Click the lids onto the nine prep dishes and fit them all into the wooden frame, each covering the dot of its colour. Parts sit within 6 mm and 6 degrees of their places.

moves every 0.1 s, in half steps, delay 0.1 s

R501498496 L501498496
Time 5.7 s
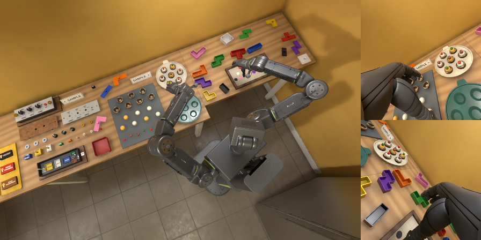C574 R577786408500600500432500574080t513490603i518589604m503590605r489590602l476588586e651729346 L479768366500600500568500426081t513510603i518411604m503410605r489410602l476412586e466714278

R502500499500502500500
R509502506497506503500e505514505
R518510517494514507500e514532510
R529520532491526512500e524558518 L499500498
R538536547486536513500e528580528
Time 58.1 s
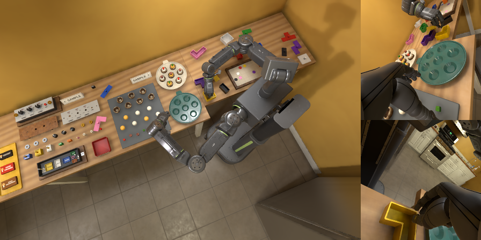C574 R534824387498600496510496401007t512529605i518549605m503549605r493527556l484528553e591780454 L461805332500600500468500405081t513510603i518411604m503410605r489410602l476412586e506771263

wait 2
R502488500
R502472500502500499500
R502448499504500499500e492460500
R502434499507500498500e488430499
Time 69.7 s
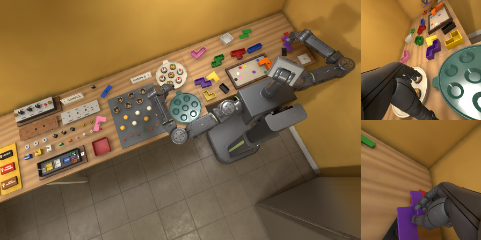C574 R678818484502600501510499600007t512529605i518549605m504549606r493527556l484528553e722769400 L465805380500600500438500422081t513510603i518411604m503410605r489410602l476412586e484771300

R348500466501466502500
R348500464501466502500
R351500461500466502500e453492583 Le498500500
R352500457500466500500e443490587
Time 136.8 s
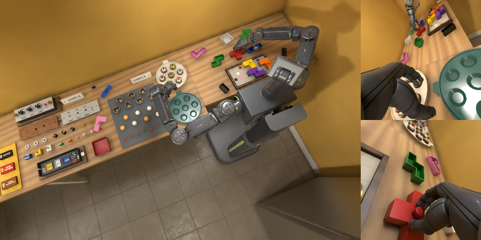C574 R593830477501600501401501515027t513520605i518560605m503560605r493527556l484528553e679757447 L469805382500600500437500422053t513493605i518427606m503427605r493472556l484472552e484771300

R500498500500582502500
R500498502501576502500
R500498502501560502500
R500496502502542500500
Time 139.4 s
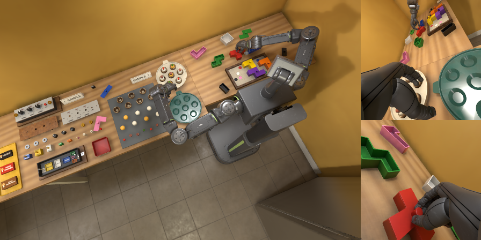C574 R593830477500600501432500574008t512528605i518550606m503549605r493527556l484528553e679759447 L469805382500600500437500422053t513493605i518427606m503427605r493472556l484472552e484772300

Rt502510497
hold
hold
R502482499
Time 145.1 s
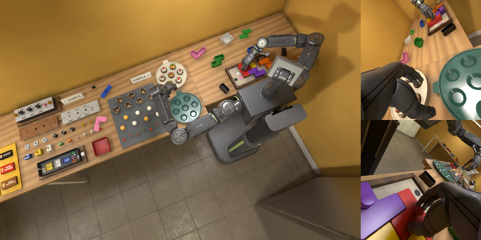C574 R602827439494600495429492430031t513516605i518560606m503560605r493527556l484528553e689767442 L469805382500600500437500422053t513493605i518427606m503427605r493472556l484472552e484772300

Rt497517497
Rt501502499
Rt506488501
Rt509478501
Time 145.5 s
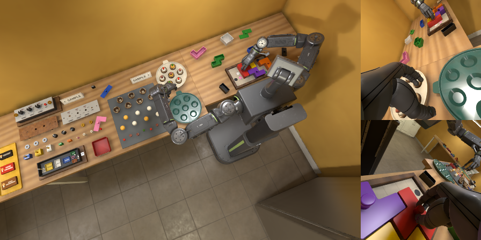C574 R602828439494600495429492430013t508534603i518559605m503560605r493527556l484528553e689767442 L469805382500600500437500422053t513493605i518427606m503427605r493472556l484472552e484772300

Rt504487501
R500500498502500499500t500494500
R498498493506500493500t496499501
R495498486509500488500t493502501
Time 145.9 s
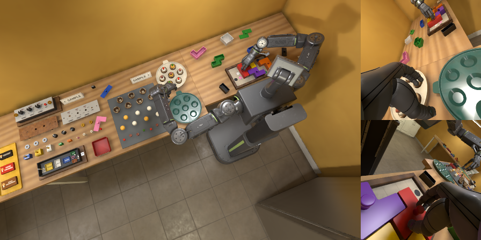C574 R602828439494600495429492430029t515518604i518559605m503560605r493527556l484528553e689767442 L469805382500600500437500422053t513493605i518427606m503427605r493472556l484472552e484772300

R495498486507500489500t494503500
R498498491t499503500
Rt503501500
hold
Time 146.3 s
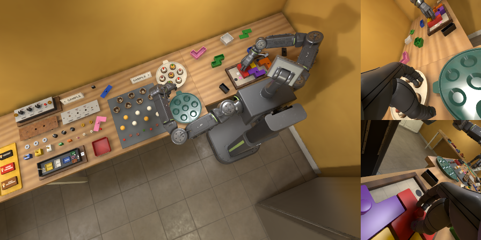C574 R601827438500600499429499430027t509520605i518559605m503560605r493527556l484528553e687765443 L469805382500600500437500422053t513493605i518427606m503427605r493472556l484472552e484772300

hold
Rt501510499i500491500m500491500
hold
Rt500508500i500491500m500490500
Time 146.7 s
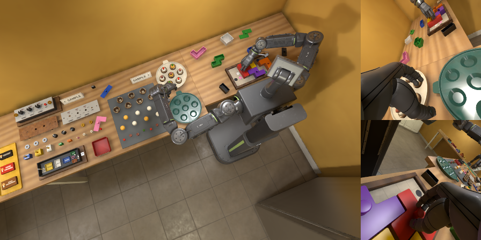C574 R602827438500600499429499430019t512524605i518555606m503556605r493527556l484528553e687765443 L469805382500600500437500422053t513493605i518427606m503427605r493472556l484472552e484772300

hold
Rt500504500
Rt500506499
Rt500507498i500498499m501498500
Rt500508497i500497498m501498499
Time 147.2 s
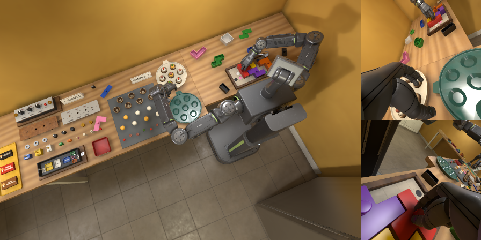C574 R602827438500600499429499430009t513528605i518550606m503550605r493527556l484528553e687765443 L469805382500600500437500422053t513493605i518427606m503427605r493472556l484472552e484772300

Rt501509497i500496498m501497499
Rt501509497i500495498m501496498
Rm501495498
Rt500508497i499494499m500494498
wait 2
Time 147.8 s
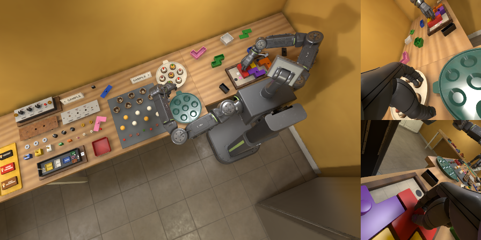C574 R602827438500600499429499430007t513529604i518549605m504549606r493527556l484528553e687765443 L469805382500600500437500422053t513493605i518427606m503427605r493472556l484472552e484772300

R504498501
R506498501
R507498504
hold
R506500501
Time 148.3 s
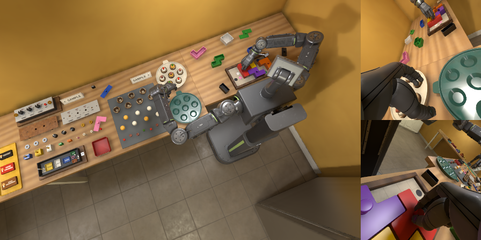C574 R602827438500600499429499430007t513529604i517548606m504549606r493527556l484528553e687766443 L469805382500600500437500422053t513493605i518427606m503427605r493472556l484472552e484772300

hold
hold
hold
Rt500488500i500508500m500509499
Rt501481499i499508500m501508499
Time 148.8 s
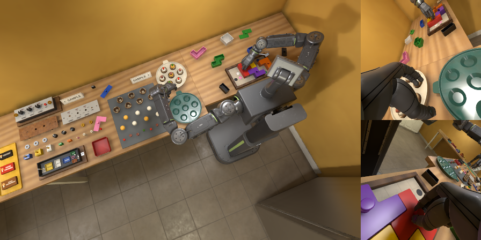C574 R602827438500600499429499430007t513529604i517548606m504549606r493527556l484528553e687766443 L469805382500600500437500422053t513493605i518427606m503427605r493472556l484472552e484772300

Rt502483498m501508498
Rt500491499i500509499m500509500
Rt499503501i501505500m499505501
Rt499507501m499502501
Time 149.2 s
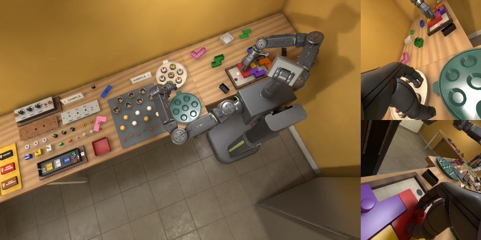C574 R603827438500600499429499430034t514512603i517559605m504560604r493527556l484528553e687766443 L469805382500600500437500422053t513493605i518427606m503427605r493472556l484472552e484772300

hold
Rt500504500
Ri500499500
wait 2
R502480499
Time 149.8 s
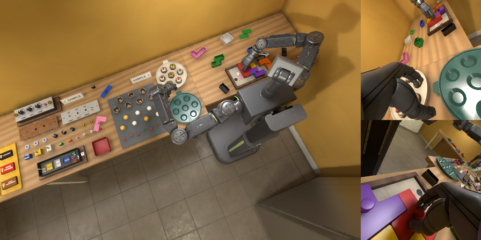C574 R603827438500600499429499430028t513519604i518560605m503560605r493527556l484528553e687766443 L469805382500600500437500422053t513493605i518427606m503427605r493472556l484472552e484772300

R506460500500502500500e505478495
R520440503500512500500
R542438506500524500500
R573454512500542500500
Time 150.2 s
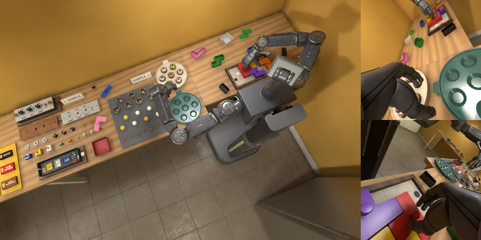C574 R603822439500600499427499431028t513520604i518560605m503560605r493527556l484528553e689763442 L469805382500600500437500422053t513493605i518427606m503427605r493472556l484472552e484771300

R600476519500558500500
R626492525500572500500
R640498526500578500500
R648500528500580498500
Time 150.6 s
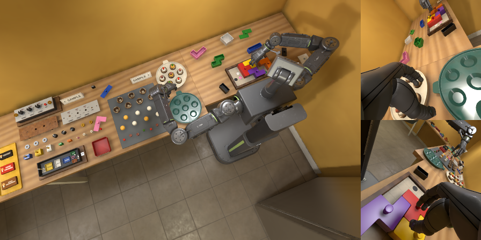C574 R618816442499600500410499456028t513520604i518560605m503560605r493527556l484528553e706764427 L469805382500600500437500422053t513493605i518427606m503427605r493472556l484472552e484771300

R648500528500582498500e577550340
R649500529500582498500
R649500529500582498500
R649500529500582498500
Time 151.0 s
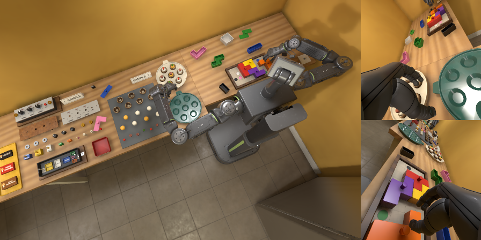C574 R643816447499600500400499504028t513520604i518560605m503560605r493527556l484528553e722772399 L469805382500600500437500422053t513493605i518427606m503427605r493472556l484472552e484771300

R651500529500584498500e509530381
R651500529500584498500e501526395
R651500531500584498500e496520415
R649500531500582498500e495512431
